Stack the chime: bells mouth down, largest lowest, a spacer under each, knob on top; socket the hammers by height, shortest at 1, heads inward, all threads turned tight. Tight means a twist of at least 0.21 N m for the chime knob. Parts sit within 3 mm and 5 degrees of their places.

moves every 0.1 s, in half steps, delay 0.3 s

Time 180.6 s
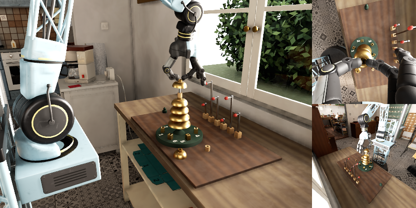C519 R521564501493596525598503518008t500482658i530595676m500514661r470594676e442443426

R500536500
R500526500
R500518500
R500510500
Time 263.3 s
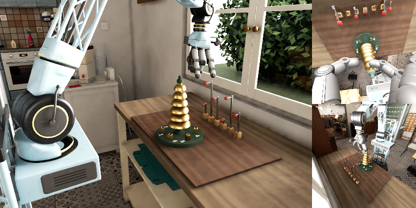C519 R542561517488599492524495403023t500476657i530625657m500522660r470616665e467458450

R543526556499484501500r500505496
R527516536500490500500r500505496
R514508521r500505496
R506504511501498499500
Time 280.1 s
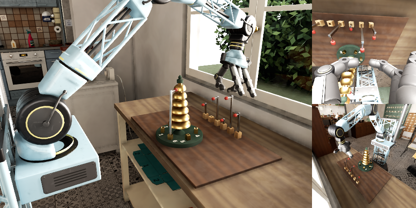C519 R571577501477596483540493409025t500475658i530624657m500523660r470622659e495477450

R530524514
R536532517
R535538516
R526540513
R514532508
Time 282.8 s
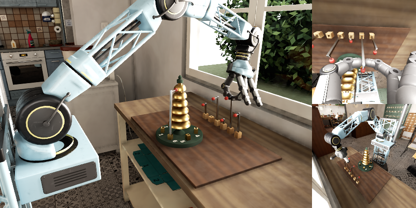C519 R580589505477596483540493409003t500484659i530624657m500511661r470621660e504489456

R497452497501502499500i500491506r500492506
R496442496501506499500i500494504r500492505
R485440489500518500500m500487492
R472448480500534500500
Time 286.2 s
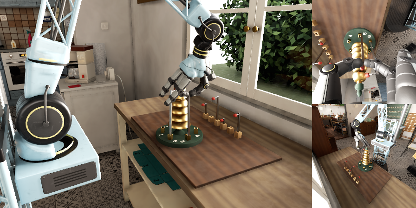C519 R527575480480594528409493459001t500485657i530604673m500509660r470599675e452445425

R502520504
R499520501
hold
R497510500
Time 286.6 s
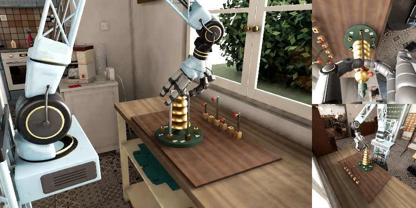C519 R527577484479594529409492459001t500485656i530604673m500509659r470599675e454446427

hold
hold
hold
R499506499
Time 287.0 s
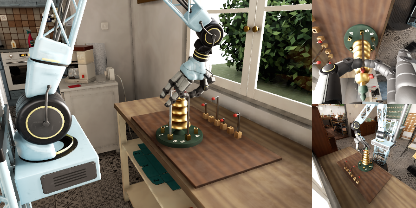C519 R527578484479593529409492459001t500485656i530604673m500509658r470599675e455447428

R499502499
R500494494
R498486487
R495484476
R492486468
R493490469
R496494475
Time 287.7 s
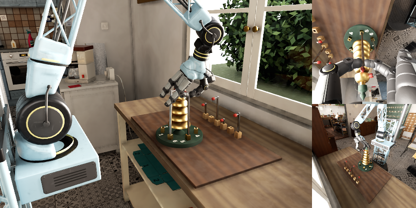C519 R527577483479593529409492459001t500485657i530604673m500509659r470599675e453446426

hold
R500498492
hold
hold
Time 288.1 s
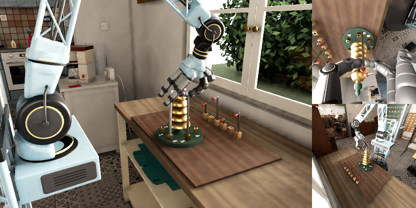C519 R526575477479593529409492459001t500485657i530604673m500509659r470599675e451445424

R500500500
hold
hold
R502500504
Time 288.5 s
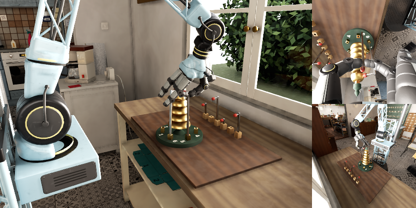C519 R526575477479593529409492459001t500485657i530604673m500509659r470599675e451445424

R502500513
R505502524503502500500
R507504531504502501500
R505508530504500501500
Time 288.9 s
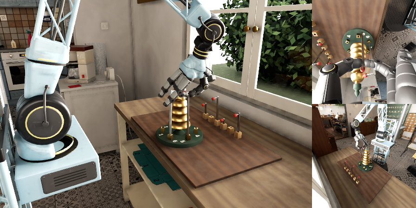C519 R526575477479593529409492459001t500485657i530604673m500509659r470599675e451445424

R504512522
R501514514503500500500
R502516507
R500514503
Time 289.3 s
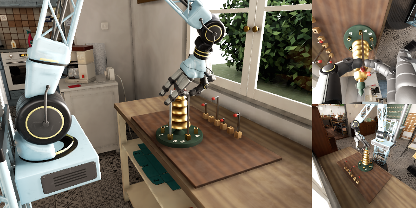C519 R527576483478593531409492460001t500485657i530604673m500509659r470599675e454446426

R500510500
R500504500
R500502500
hold
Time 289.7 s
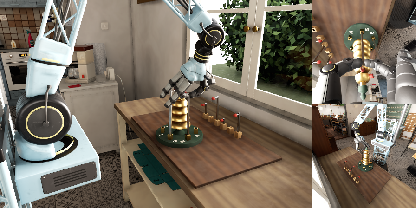C519 R527579484478592532409492460001t500485657i530605673m500509659r470599675e456447427

hold
hold
R500502500
R500506500
R500514500
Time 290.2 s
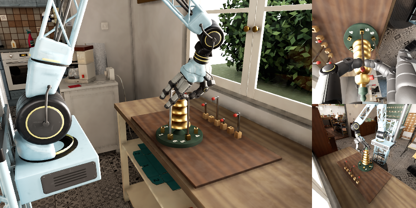C519 R527580485479592532409493460001t500485657i530605672m500509659r470599675e456447427

R500518500
R500518500
R500512500
R500506500
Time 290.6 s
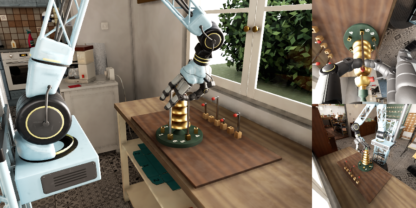C519 R527582485478592532409493460001t500485657i530605672m500509659r470599675e457448428

R500504500
hold
hold
hold
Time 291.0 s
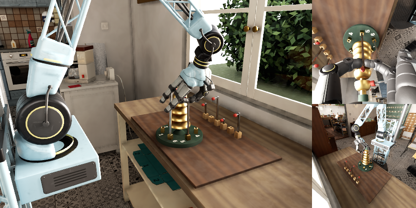C519 R527584485479592532409493460001t500485657i530605672m500509659r470599675e458448428

Rt500504498i500502499m500493496
R500500500t500499500i500501500m500499500
Rm500501500
Rt500499500
R500500500t500499500
Rt500499500i500502499m500501500r500502499
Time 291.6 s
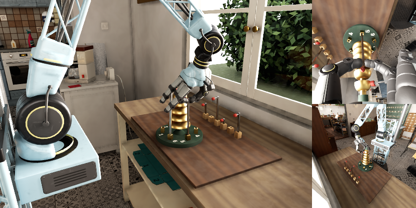C519 R527584485479592532409493460004t500483657i530605672m500511660r470599675e458448428

Rt500495500i500503498m500506500r500503498
Rt500490501i500509494m500512500r500514491
Rt500491500i500513491r500516490
Rt500496500i500512491m500506500r500516489
Ri500510492r500513490
R500498500i500508493r500509493
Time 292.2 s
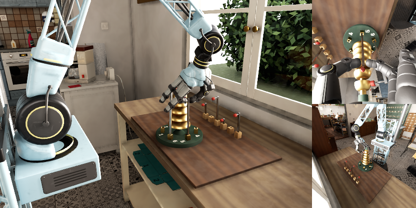C519 R527584485479592532409493460019t500477658i530610669m500519660r470607670e458448428

R500496500r500506495
R501486499500498500500i500504496
R503470497500496500500i500504496
R506458500499484499500i500505496r500503498
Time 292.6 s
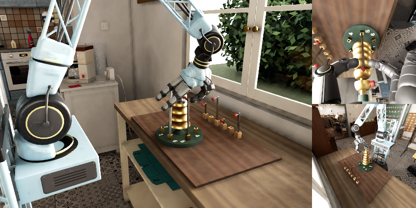C519 R527584485479592532409493460024t500475657i530621660m500522660r470623658e458448428

R507454504497466497500i500503497
R515464516494450497500i500503497r500502498e522510509
R525478529493438496500
R540492542494432495500
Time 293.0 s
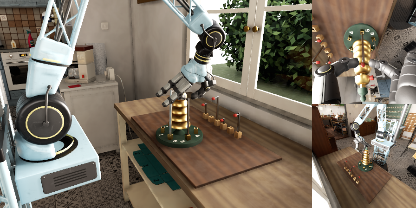C519 R528577484477593530412493453024t500475657i530623659m500522660r470623658e456447428

R548506558496428496500
R557516568499428499500
R561526578500426500500
R566532582500426500500
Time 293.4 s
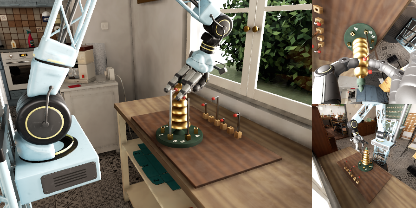C519 R534573490470594514440493420024t500475657i530625657m500523660r470625657e467453435

R566534588500426500500
R567534586500428500500
R564534584500432500500
R552530570500444500500
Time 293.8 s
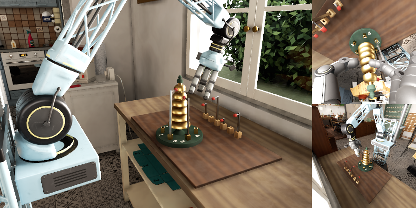C519 R546578505467594497488493401024t500475657i530625657m500523660r470625657e485468449

R537522551501460499500
R522512529501476499500
R511504515501486499500
R506502508
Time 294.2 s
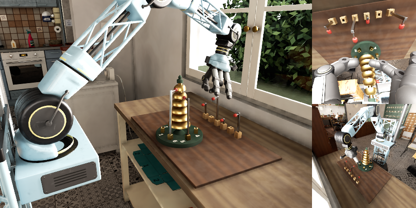C519 R558584521470594483532493405024t500475657i530625657m500523660r470625657e496484462

R503500503501498499500
hold
R500500500
hold
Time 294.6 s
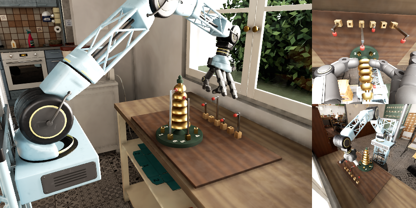C519 R561586524472594481540493409024t500475657i530625657m500523660r470625657e497487464

hold
hold
R507504504
R519510509
R530524514
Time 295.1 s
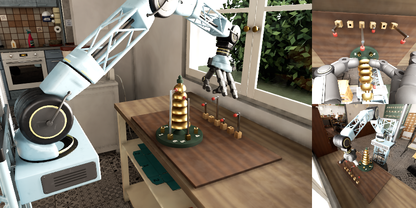C519 R561586524473594481540493409024t500475657i530625657m500523660r470625657e497486464

R536534517
R532540516e530548514
R523538510
R514530505
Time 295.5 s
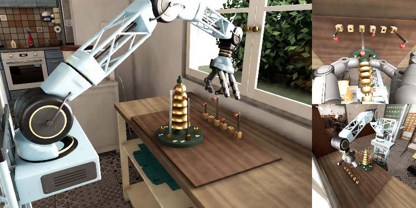C519 R565589526473594481540493409024t500475657i530625657m500523660r470625657e499490466

R507520504
R503512503
R501506501
hold
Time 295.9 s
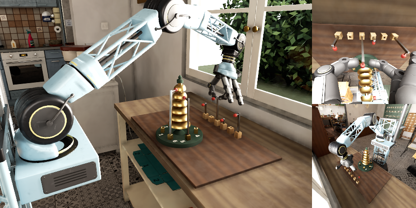C519 R569596528473594481540493409024t500475657i530625657m500523660r470625657e504499469

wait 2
R501500499t500502500m500499500
R503502500t500505500m500496500
hold
Rt500504500m500496500
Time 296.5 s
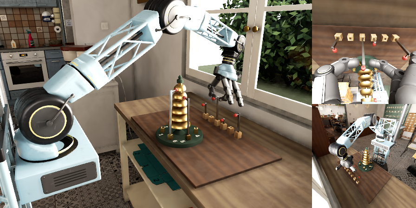C519 R570597528473594481540493409024t500475657i530625657m500522660r470625657e504500469

Rt500503500m500496500
Rt500503500m500496500
Rt500503500m500496500
Rt500504500m500496500
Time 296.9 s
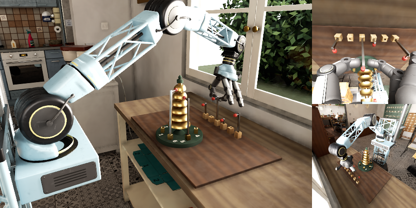C519 R570597528473594481540493409014t500480658i530625657m500518660r470625657e505500469

Rt500504500m500496500
Rt500504500m500496500
Rt500504500m500496500
R499498499t500501499i500499501m500497499r500499501
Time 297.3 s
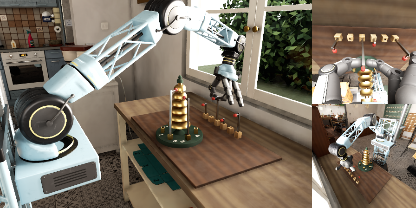C519 R570597528473594481540493409006t500483658i530625657m500513660r470625657e505500469

R499494499t500503497i500494505m500492495r500494505
R499484499t500506495i500493506m500487492r500493506
R499468499t500507495i500492506r500492506
R497452497t500508496i500492506m500487493r500492506
R494442495499502501500i500492506r500492506
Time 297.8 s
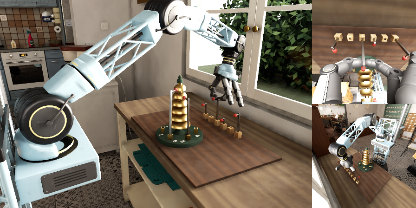C519 R570597528473594481540493409002t500485658i530621660m500511659r470621660e504499469

R484444479499510501500i500492505r500492505
R470456459499518504500i500492505r500492505
R455472437499526504500i500492505r500492505
R446486423497532506500i500492505r500492505
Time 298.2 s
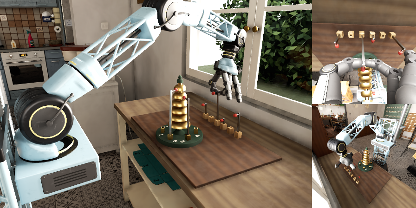C519 R569587527472594481539493408001t500485657i530612667m500510659r470612667e502494467

R438496413497538506500i500492505r500492505e463422431
R437498406500540506500
R440502409500538503500
R447502416500534503500
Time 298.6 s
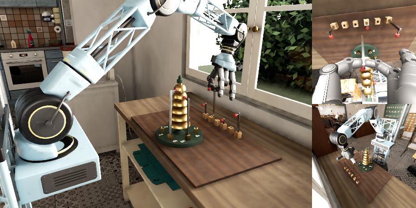C519 R559582515467593486521493403001t500486657i530602673m500510659r470602673e495479455

R459504435500526500500
R476504456500518500500
R486502476
R494500489497504500500
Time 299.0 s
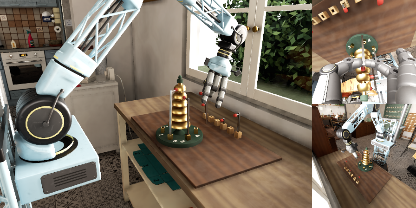C519 R548583498463593495496493400001t500486657i530598675m500510659r470598676e486467443

hold
R499498499
hold
hold
